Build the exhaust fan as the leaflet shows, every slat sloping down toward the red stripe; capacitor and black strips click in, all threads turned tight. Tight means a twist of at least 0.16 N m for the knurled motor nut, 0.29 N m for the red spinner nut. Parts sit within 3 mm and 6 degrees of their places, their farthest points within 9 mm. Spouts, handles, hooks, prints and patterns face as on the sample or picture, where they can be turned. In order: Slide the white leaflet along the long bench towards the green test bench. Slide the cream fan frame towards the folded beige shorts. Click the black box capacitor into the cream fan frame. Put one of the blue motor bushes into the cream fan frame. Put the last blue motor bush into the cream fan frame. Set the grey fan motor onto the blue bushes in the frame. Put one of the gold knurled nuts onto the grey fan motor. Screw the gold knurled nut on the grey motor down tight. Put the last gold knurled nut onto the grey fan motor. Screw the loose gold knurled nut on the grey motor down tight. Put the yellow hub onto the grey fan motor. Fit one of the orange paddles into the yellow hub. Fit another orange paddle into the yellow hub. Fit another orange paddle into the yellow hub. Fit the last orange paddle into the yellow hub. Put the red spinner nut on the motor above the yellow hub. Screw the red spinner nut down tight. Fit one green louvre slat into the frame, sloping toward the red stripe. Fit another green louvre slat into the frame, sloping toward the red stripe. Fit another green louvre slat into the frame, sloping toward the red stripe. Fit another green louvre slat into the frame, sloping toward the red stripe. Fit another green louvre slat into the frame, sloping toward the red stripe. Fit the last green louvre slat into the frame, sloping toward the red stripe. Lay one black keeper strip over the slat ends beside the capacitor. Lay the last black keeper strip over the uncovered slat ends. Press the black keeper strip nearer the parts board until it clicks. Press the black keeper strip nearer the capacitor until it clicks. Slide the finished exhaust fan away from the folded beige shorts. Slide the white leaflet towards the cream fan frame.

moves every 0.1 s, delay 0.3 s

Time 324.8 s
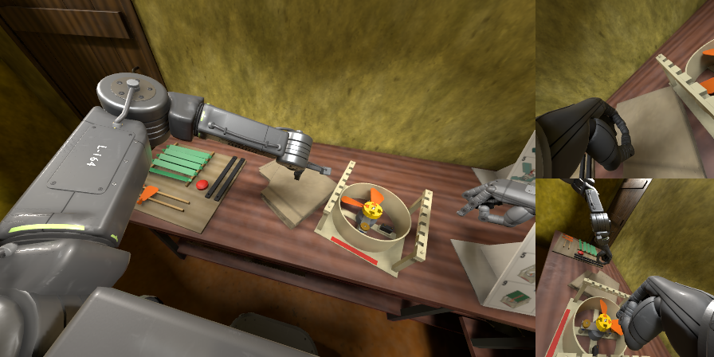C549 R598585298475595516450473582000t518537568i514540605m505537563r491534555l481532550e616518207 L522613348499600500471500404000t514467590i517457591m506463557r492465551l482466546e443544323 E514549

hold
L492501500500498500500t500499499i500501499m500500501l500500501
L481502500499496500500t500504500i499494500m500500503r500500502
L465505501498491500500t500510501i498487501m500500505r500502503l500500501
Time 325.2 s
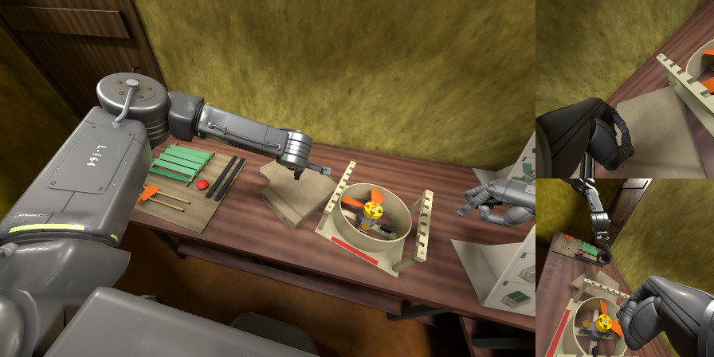C549 R598585298475596516449473582000t518537568i514540605m505537563r491534555l481532550e617518207 L523613348500600500471500404000t514467590i517457591m506463557r492465551l482466546e443544323 E514549

L452507501497488500500t500512501i498485501l500500501
L439509502496484501500r500501502l500500501e457501492
L431511502496482501500i499496500l500500501e453501489
L427511502495481501500l500500501e449501485
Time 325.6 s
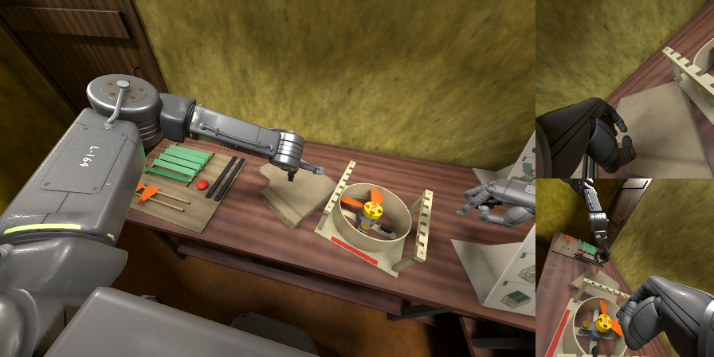C549 R598585298475595516450473582000t518537568i514540605m505537563r491534555l481532550e616518207 L516614349500600498476498403005t514473590i515449592m506463561r492466553l482466547e439545322 E514549

L425512502495480500500r500499501l500500501e449505482
L424512502495480500500l500500501e447506478
L424512502495480500500l500501502e449507475
L424512502495480500500e451509472
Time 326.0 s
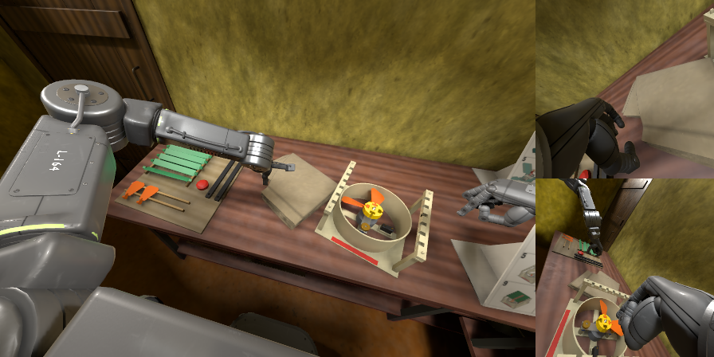C549 R598585298475595516450473582000t518537568i514540605m505537563r491534555l481532550e616518207 L498617349500600495493495400014t514479591i514442592m506463562r492467555l482466548e425545319 E514549

L425512502495480500500e454508470
L425512503495480500500e457508468
L425512503496481499500e460509466
L424512502496481499500e462509464
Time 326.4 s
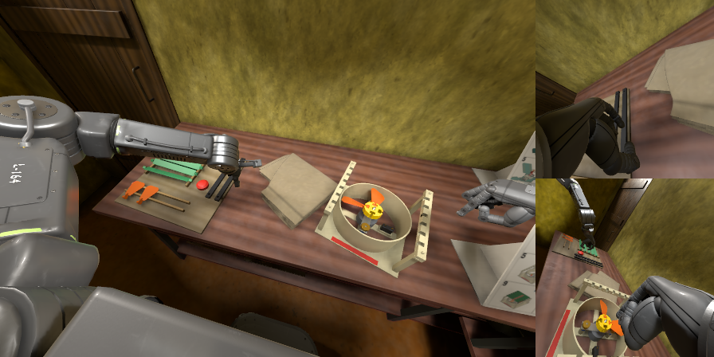C549 R598585298475595516449473582000t518537568i514540605m505537563r491534555l481532550e617518207 L474621350502599489515489402014t514480591i514442592m506463562r492466555l482467550e407547311 E514549

L424511502496481499500e466509464
L424512502496480499500e470509465
L425512502496480498500e475509467
L425512502496480498500e479508469
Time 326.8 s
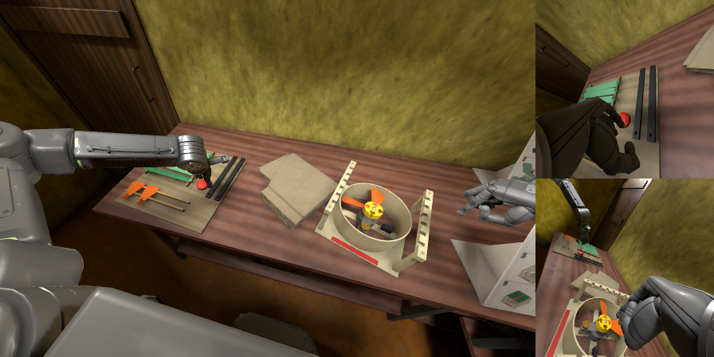C549 R598585298475595516449473582000t518537568i514540605m505537563r491534555l481532550e617518207 L446625352507599485538483409014t514480591i514442592m506463562r492466555l482467550e393550300 E514549

L425512502496480498500e482507472
L425512502496480498500
L425512501497481497500
L425511501497481497500
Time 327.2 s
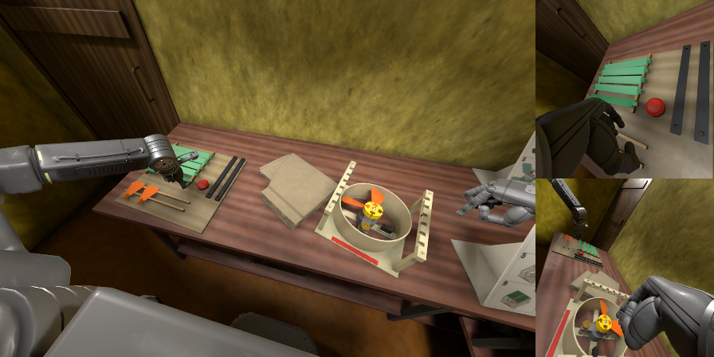C549 R598585298475596516449473582000t518537568i514540605m505537563r491534555l481532550e617518207 L422629353513597482557478421014t514480591i514442592m506463562r492466555l482467550e384553289 E514549

L424511501498480497500
L424511501498480497500
L425512502498480497500
L427511502498481497500
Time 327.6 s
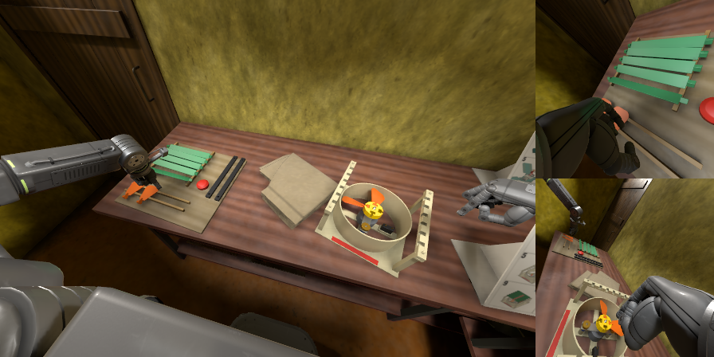C549 R598585298475596516449473582000t518537568i514540605m505537563r491534555l481532550e617518207 L398633354521596482572472436014t514480591i514442592m506463562r492466555l482467550e380556281 E514549

L431511502498482497500
L440511501499484498500
L451511501499487499500
L469512500500491499500
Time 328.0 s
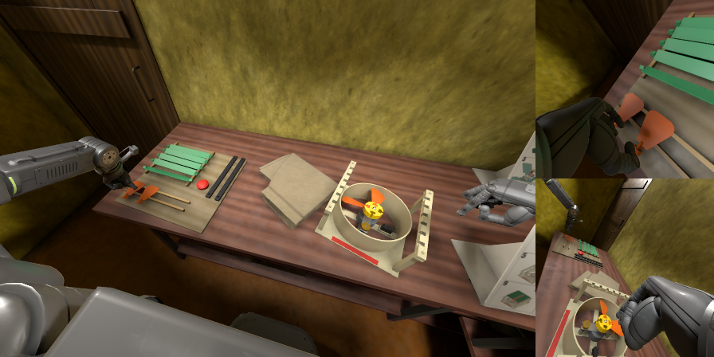C549 R598585298475596516449473582000t518537568i514540605m505537563r491534555l481532550e617518207 L374637354529594484583467455014t514480591i514442592m506463562r492466555l482467550e379557280 E514549

L485513499500495500500
hold
L500505499
hold
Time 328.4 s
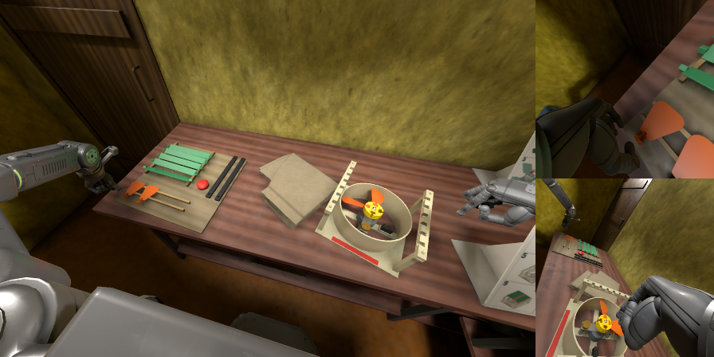C549 R598585298475596516449473582000t518537568i514540605m505537563r491534555l481532550e617518207 L359641355534593487587464467014t514480591i514442592m506463562r492466555l482467550e382559285 E514549

hold
hold
hold
hold
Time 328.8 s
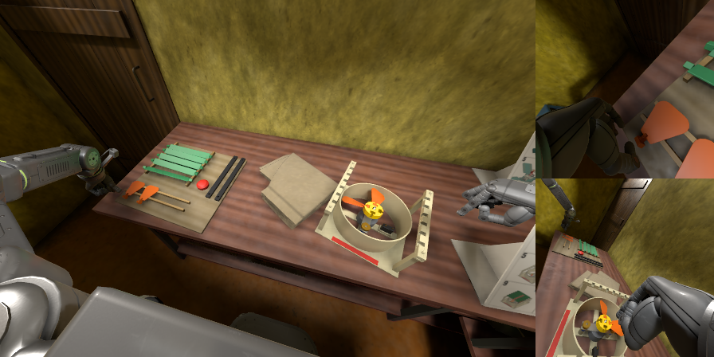C549 R598585298475596516449473582000t518537568i514540605m505537563r491534555l481532550e617518207 L358643355534593488588464468014t514480591i514442592m506463562r492466555l482467550e383560287 E514549

hold
hold
L502499499
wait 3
L503504498
L505509498
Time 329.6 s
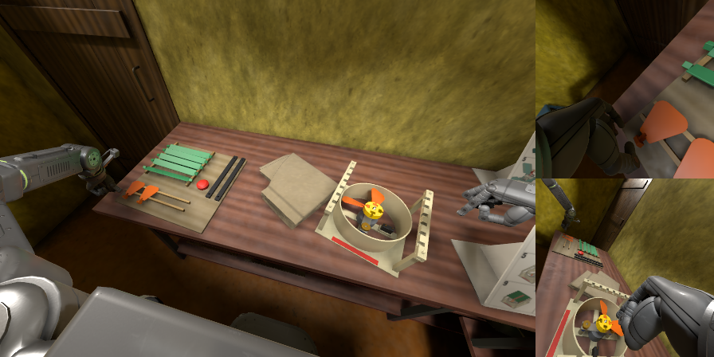C549 R598585298475596516449473582000t518537568i514540605m505537563r491534555l481532550e617518207 L359643355533593488588464468014t514480591i514442592m506463562r492466555l482467550e383560287 E514549

L507513498
L507515498
L506514498
L505512497
hold
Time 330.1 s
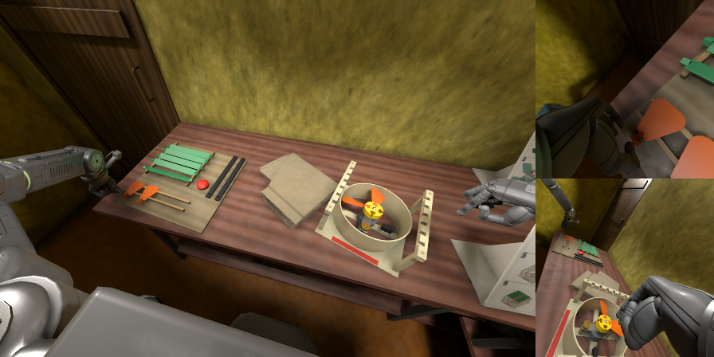C549 R598585298475596516449473582000t518537568i514540605m505537563r491534555l481532550e617518207 L360646355533593488588464468014t514480591i514442592m506463562r492466555l482467550e384561287 E514549

L502503498
hold
hold
hold
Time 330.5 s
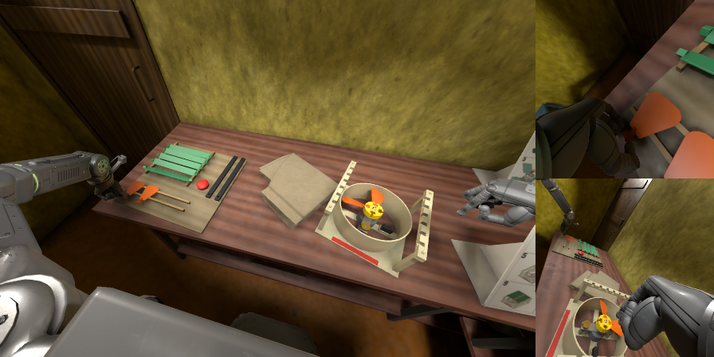C549 R598585298475596516449473582000t518537568i514540605m505537563r491534555l481532550e617518207 L362650354533593488588464468014t514480591i514442592m506463562r492466555l482467550e384562288 E514549

L500500499
L499500500t500497500i500503500
Lt500495500i500505500
Li500505500
Li500505500
Lt500498500i501505500
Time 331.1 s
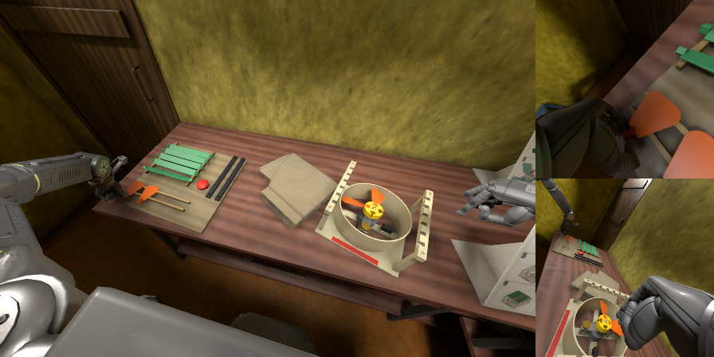C549 R598585298475596516449473582000t518537568i514540605m505537563r491534555l481532550e617518207 L362651354533593488588464468013t514479591i514443592m506463562r492466555l482467550e384562288 E514549

Li501505500
Lt500502499i500501499
Lt500499498i500503498r500500499l501500499
Lt501495497i501505497m500500497r500500497l501500498
